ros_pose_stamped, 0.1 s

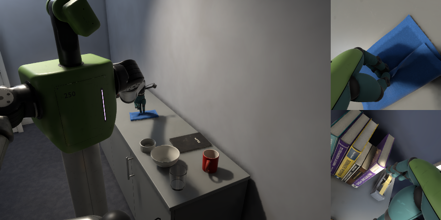R 614 -177 898, 0 0 -100, 94 -35 0, 96, tips 15 -12 123, 21 106 124, 4 106 125, -13 107 122, -28 104 102. L -388 639 769, 44 -25 -86, 76 -41 51, 0, tips 21 -61 114, 22 -72 128, 4 -78 125, -10 -34 63, -20 -35 59. Camera 846 -328 1552, -65 62 -44, 69 72 0
right_pose: {position: {x: 0.6143, y: -0.1771, z: 0.8977}, orientation: {x: -0.822, y: -0.570, z: 0.000, w: 0.000}}
right_gripper: {position: 0.0960}
right_thumb: {thumb_x: 0.0149, thumb_y: -0.0120, thumb_z: 0.1231}
right_index: {index_x: 0.0211, index_y: 0.1056, index_z: 0.1242}
right_middle: {middle_x: 0.0039, middle_y: 0.1063, middle_z: 0.1253}
right_ring: {ring_x: -0.0126, ring_y: 0.1067, ring_z: 0.1216}
right_little: {little_x: -0.0282, little_y: 0.1043, little_z: 0.1022}
left_pose: {position: {x: -0.3880, y: 0.6388, z: 0.7687}, orientation: {x: 0.829, y: 0.494, z: 0.130, w: 0.227}}
left_gripper: {position: 0.0000}
left_thumb: {thumb_x: 0.0209, thumb_y: -0.0609, thumb_z: 0.1139}
left_index: {index_x: 0.0221, index_y: -0.0718, index_z: 0.1276}
left_middle: {middle_x: 0.0041, middle_y: -0.0778, middle_z: 0.1247}
left_ring: {ring_x: -0.0097, ring_y: -0.0345, ring_z: 0.0631}
left_little: {little_x: -0.0204, little_y: -0.0350, little_z: 0.0589}

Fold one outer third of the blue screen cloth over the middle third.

right_pose: {position: {x: 0.6143, y: -0.1770, z: 0.8977}, orientation: {x: -0.822, y: -0.570, z: 0.000, w: 0.000}}
left_pose: {position: {x: -0.3878, y: 0.6386, z: 0.7685}, orientation: {x: 0.829, y: 0.494, z: 0.130, w: 0.227}}
left_thumb: {thumb_x: 0.0169, thumb_y: -0.0488, thumb_z: 0.1209}
left_index: {index_x: 0.0211, index_y: -0.0688, index_z: 0.1266}
left_middle: {middle_x: 0.0041, middle_y: -0.0698, middle_z: 0.1257}
left_ring: {ring_x: -0.0099, ring_y: -0.0343, ring_z: 0.0633}
left_little: {little_x: -0.0196, little_y: -0.0351, little_z: 0.0586}
